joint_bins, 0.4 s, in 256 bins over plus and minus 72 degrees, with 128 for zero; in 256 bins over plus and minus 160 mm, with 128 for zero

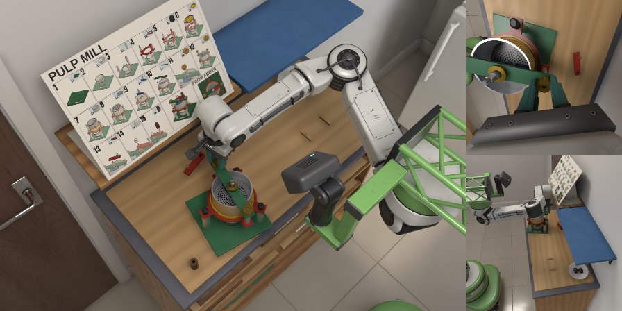R joints 27 106 -96 112 104 -78 161, 805 181 205, 0 1 -100, 98 20 0, 27. Torso joints 402. Base. Camera 259 621 1359, 39 -36 -85, -67 -74 0

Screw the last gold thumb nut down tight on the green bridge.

128 128 128 128 129 128 128 105 128 128 128 128
